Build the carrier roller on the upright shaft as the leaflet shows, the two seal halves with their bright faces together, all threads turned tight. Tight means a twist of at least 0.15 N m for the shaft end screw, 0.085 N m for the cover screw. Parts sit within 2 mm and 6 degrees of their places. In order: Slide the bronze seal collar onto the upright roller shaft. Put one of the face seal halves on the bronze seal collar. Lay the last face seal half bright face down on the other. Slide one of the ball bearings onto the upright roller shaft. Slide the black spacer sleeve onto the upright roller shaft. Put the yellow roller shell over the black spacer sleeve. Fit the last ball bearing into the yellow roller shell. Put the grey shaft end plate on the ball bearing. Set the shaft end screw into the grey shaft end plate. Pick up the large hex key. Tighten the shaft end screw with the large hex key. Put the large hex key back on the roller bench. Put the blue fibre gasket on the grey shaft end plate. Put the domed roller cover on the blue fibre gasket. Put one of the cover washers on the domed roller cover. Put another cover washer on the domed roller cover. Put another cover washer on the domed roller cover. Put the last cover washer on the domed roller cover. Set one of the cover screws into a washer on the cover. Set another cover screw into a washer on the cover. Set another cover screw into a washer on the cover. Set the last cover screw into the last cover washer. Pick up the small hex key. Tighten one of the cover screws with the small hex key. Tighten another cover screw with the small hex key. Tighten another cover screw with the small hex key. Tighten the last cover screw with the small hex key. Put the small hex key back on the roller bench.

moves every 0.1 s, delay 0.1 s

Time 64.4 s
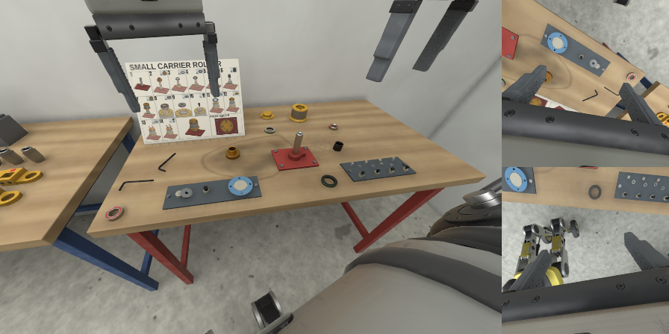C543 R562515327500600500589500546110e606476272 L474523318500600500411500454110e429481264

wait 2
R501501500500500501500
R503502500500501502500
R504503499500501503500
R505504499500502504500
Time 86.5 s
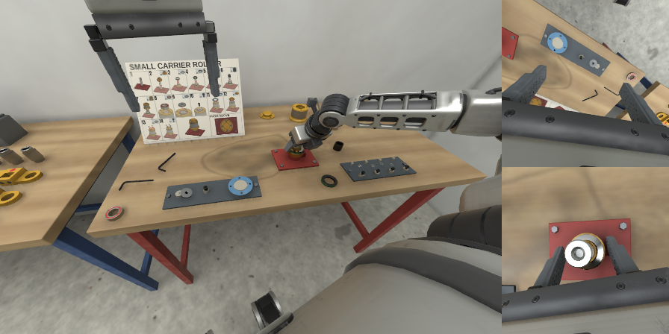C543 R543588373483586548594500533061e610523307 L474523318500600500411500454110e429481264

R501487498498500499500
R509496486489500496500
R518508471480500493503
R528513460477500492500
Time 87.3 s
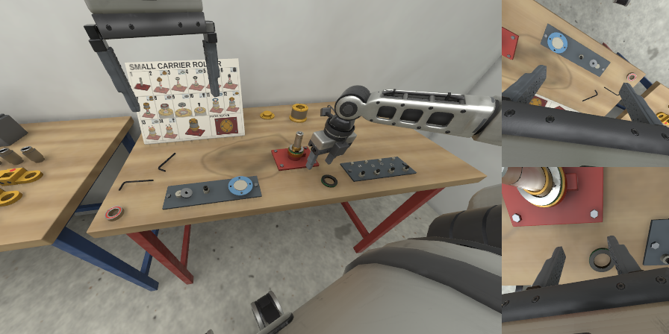C543 R562590349497600507594500533064e617527297 L474523318500600500411500454110e429481264

R520504480492500497503
R510502490
hold
R500500500
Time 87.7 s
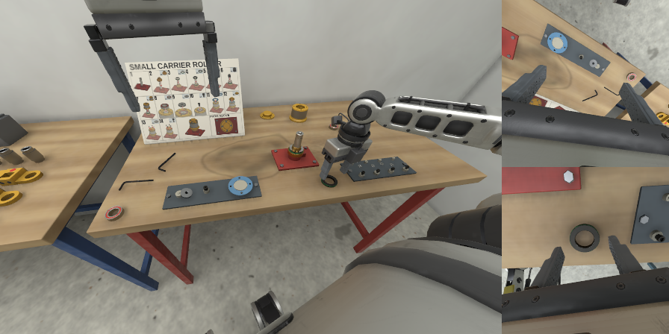C543 R568591344500600500594500534067e619528293 L474523318500600500411500454110e429481264

hold
hold
hold
R500509500
R499518499
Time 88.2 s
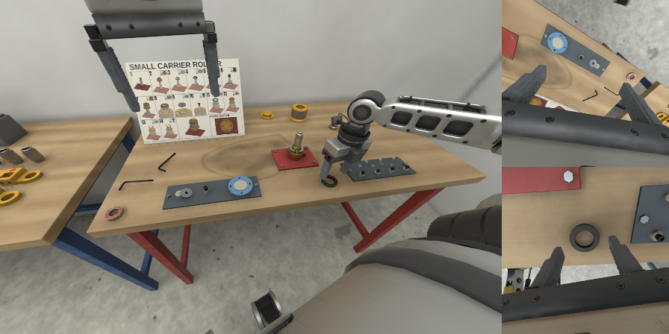C543 R567592344500600500594500533067e619528294 L474523318500600500411500454110e429481264

R499520499
R500516500
R500509500
hold
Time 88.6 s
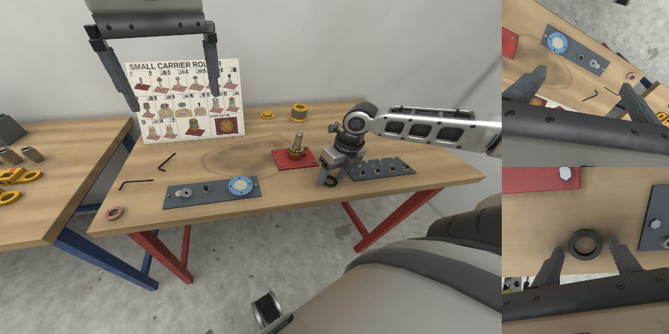C543 R567599343500600500594500533067e618528295 L474523318500600500411500454110e429481264

hold
R500499500500500500460
R500500500500500500460
R500500500500500500460
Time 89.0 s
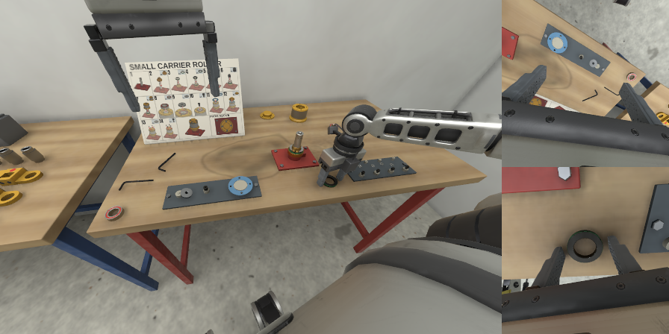C543 R567599343500600500594500533049e618528295 L474523318500600500411500454110e429481264

R500500500500500500490
R500500500500500500490
R500500500500500500490
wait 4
R500493500
R499486501
R494478505
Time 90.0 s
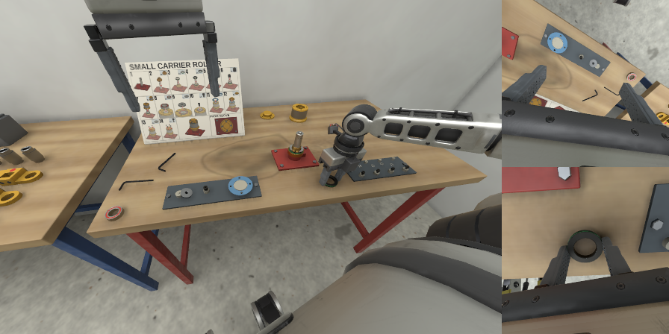C544 R567597343500600500594500533049e618528294 L474523318500600500411500454110e429481264

R489471511
R484463516
R480457520
R477457524e481482526
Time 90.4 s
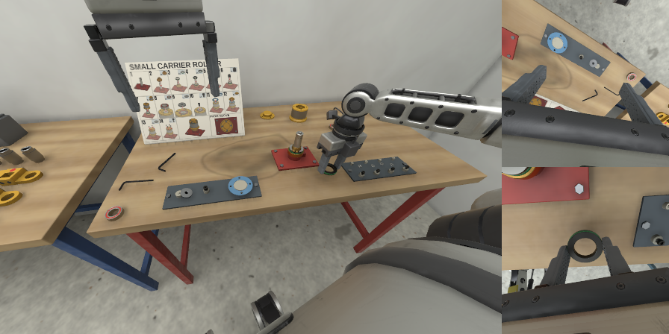C543 R562584349500600500594500533049e614525301 L474523318500600500411500454110e429481264

R476460529e476477530
R474468534e471475531
R473477538
R474489541
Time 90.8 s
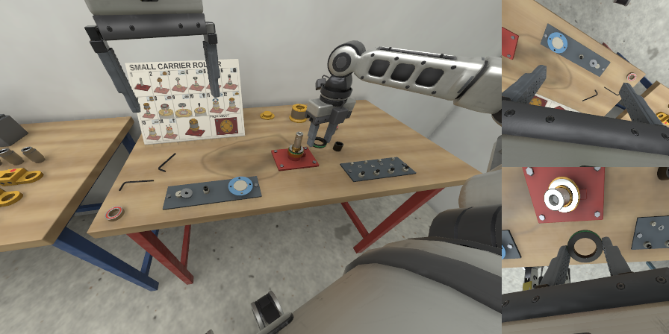C543 R551568362500600500594500533049e602515315 L474523318500600500411500454110e429481264

R476499540
R482504532
R488505522
R495503511
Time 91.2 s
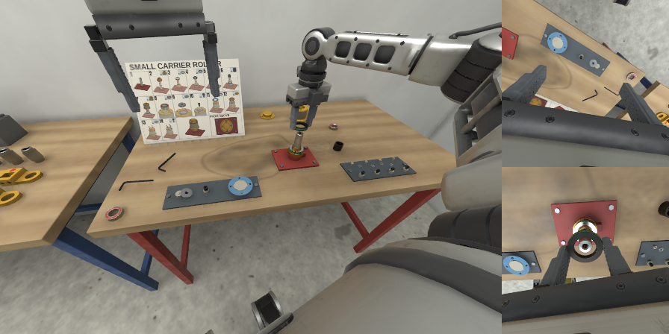C544 R542567377500600499594500533049e589512323 L474523318500600500411500454110e429481264

hold
hold
hold
hold
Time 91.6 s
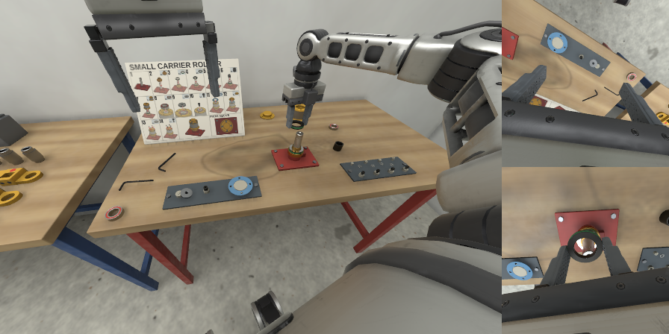C543 R541568378500600500594500533049e588512324 L474523318500600500411500454110e429481264

R504503489
R507507480
R506518483
R503529491e506506497
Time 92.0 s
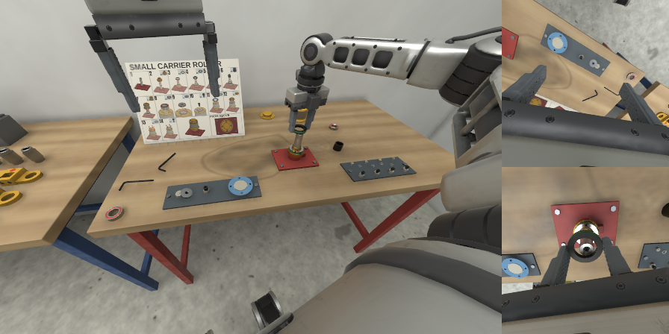C543 R543572373500600500594500533049e593514321 L474523318500600500411500454110e429481264

R501535496
R501532499
R501524500
R500515500
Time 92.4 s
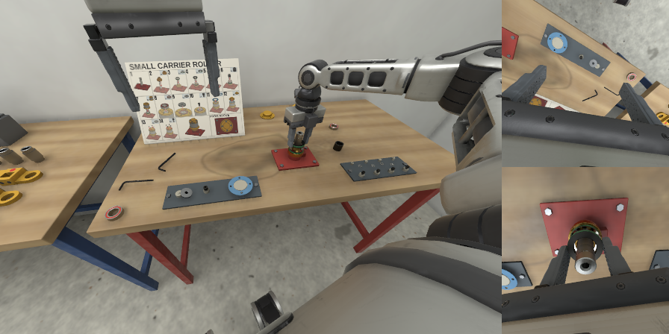C543 R543585372500600500594500533049e593517322 L474523318500600500411500454110e429481264

R500507500
hold
hold
R500501500500500500512 L491505492
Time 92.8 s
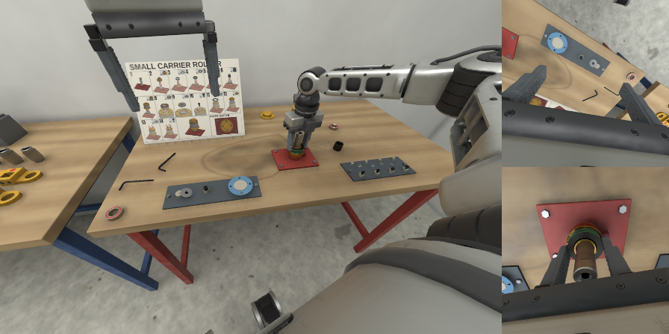C543 R543586372500600500594500533049e593518322 L474523318500600500411500454110e429481264

R500500500 L481511482
R500493500 L470517472e461501478
R499485502500499500500 L464520466e455503471
R494481515502493501500 L460522462e453507467
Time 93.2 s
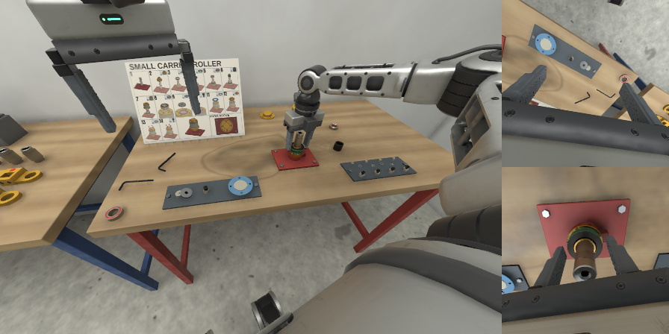C543 R543584372500600500594500534061e593517322 L463529307500600500411500454110e414482255

R486482527505486502500 L459523461e455511464
R468483527507479504500 L458524461e459515461
R452485518508475505500 L459524461e463518459
R443492501508476505500 L459523461e466520456
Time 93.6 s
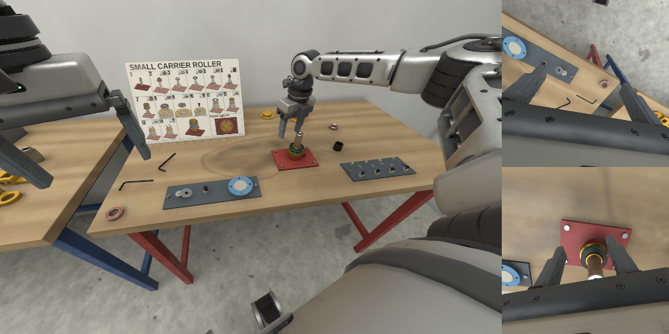C544 R531576382493599508581501559061e585515326 L445540291500600501411501454110e396488238

R442499485506480505500 L459523461e469522454
R444505474505484504500 L459523461e473526451
R445506470504486504500 L459523462e478529448
R446507469503487504500 L460522463e483532447
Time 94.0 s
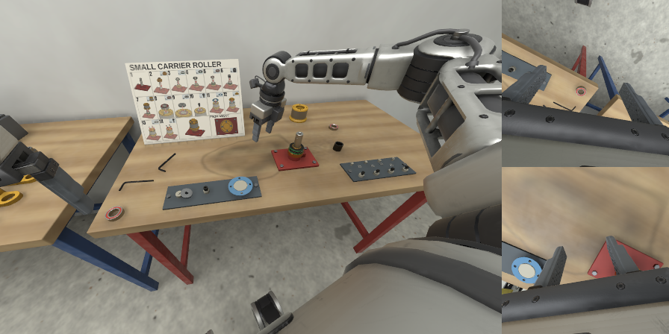C543 R506577372485598513563499578061e577514330 L428550274500600500411501454110e384500216

R446507468503487505500 L464520465e489531450
R446507468503487505500 L472516473e495523460
R446507468502487505500 L480511482
R446507469502487505500 L489505491
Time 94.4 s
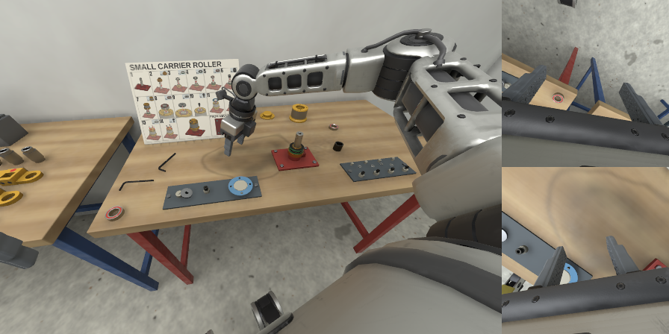C543 R483580359476596513546500589061e565515333 L416557262500600500411501454110e381510199

R446507468502487505500e463504505
R446507468502487505500e460503503
R446507468501487505500e460505501
R446506468501487505500e459506498
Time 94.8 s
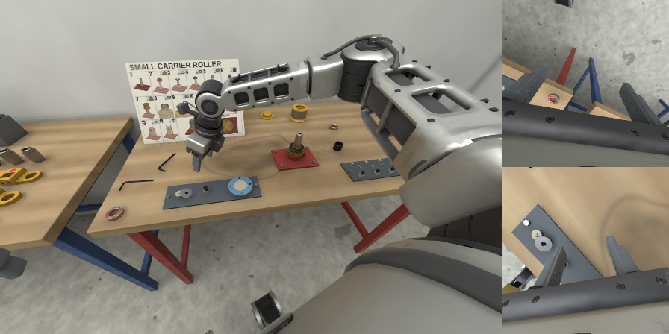C543 R460584344467594510528500596061e548517334 L415557261500600500411500454110e381511197

R446506468501487505500e459510496
R447507468501487505500e457510493
R446507468501487506497
R446507468501486505500
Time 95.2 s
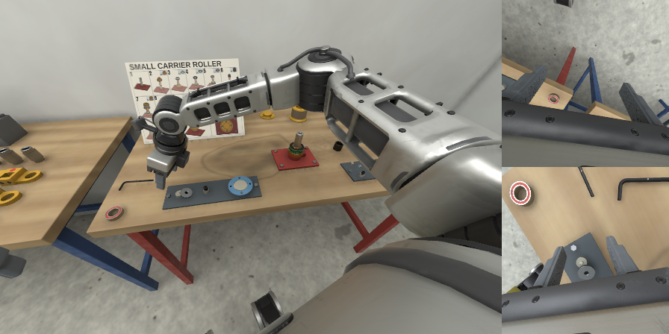C543 R436586330459591504509500600058e529520331 L415557261500600500411500454110e381511198

R447506468500487505500 L500500500
R449506468500487505500e458515480
R452506470500488505500e460514477
R462504476500491504500e470512480 Le500500500
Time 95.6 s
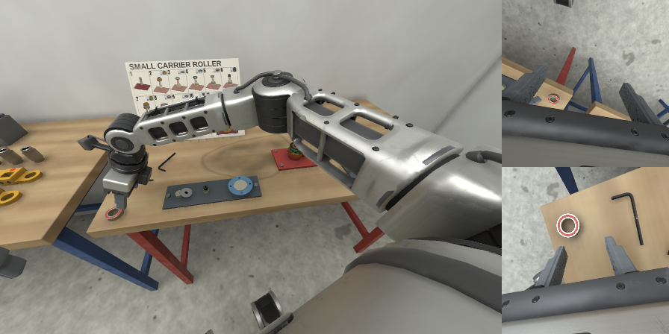C544 R414590316453588495489500599058e511529322 L415558261500600500411500454110e381511198

R475504485500494503500e479509485
R488502494e492506493
R496499498e498501498
R500500500
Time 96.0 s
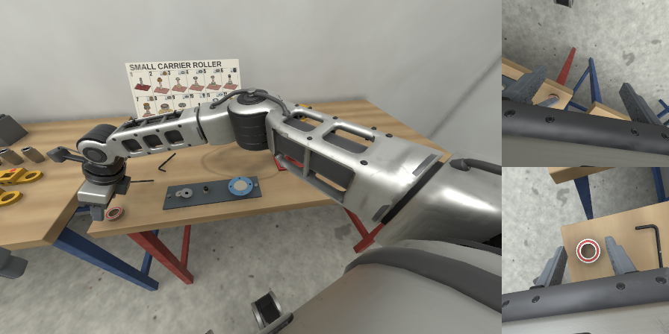C543 R407590312451587492484500599058e505531318 L415557261500600500411500454110e381511198

hold
R500501501
R501509501
R502517501
R502519500
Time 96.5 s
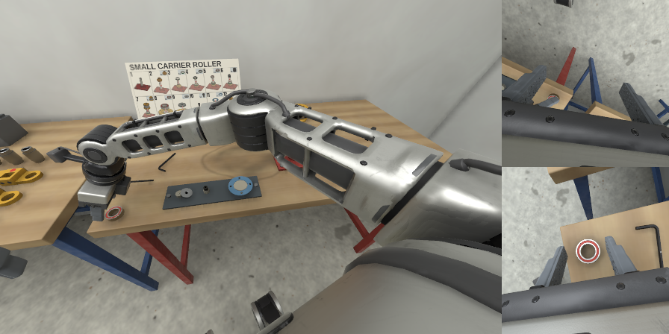C543 R408592312451587492484500599058e505533318 L415557261500600500411500454110e381511198

R501516500
R500510500
hold
hold
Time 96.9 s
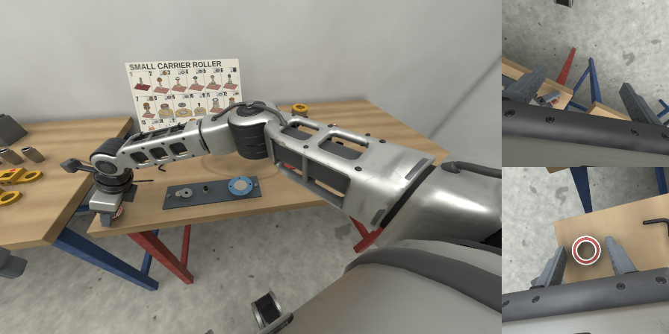C543 R408598312451587492484500599058e505535317 L415557261500600500411500454110e381511197

R500500500499500500460
R500500500499500501460
R500500500500500500460
R500500500500500500490
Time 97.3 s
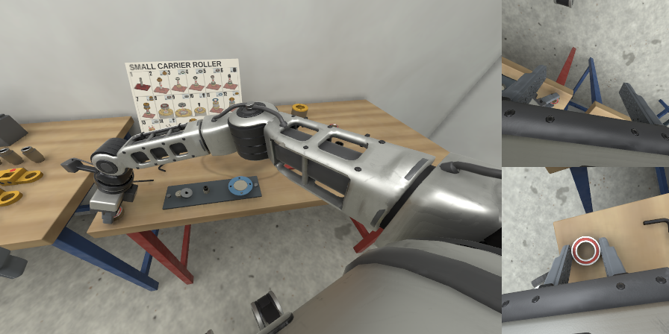C543 R408598312450586492484500599041e506536317 L415557261500600500411500454110e381511198

R500500500500500500490
R500500500500500500490
hold
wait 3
R500493500
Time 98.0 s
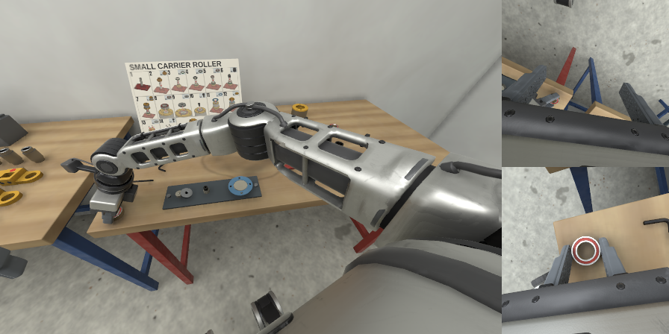C543 R408598312451587492484500599041e505536317 L415557261500600500411500454110e381511198

R503487501
R515486507
R529489514e529487521
R542490520e542487526
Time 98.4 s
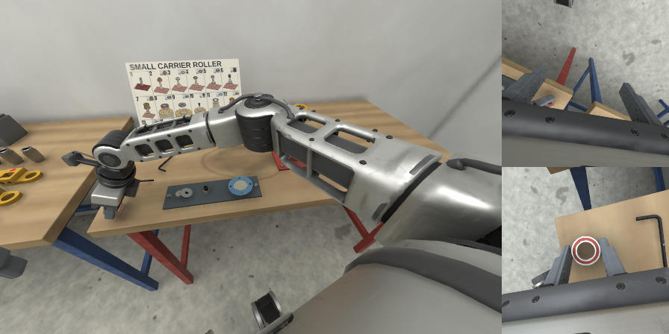C543 R414593315451587492484500599041e512532323 L415557261500600500411500454110e381511198

R550489522e550487526
R554489523e552489522
R554488524e554490518
R554488525e554492513
